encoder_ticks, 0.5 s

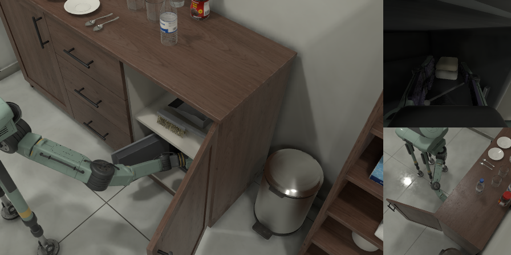R joints 71 73 -118 64 -45 -44 139, 877 -479 284, 84 -54 0, -54 -84 0, 52. Torso joints 184. Camera -72 -1126 1749, 51 42 -75, 66 -75 2
2851,2875,705,2781,1537,1543,3635,52,184

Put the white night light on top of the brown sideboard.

2851,2875,706,2781,1536,1543,3635,32,184
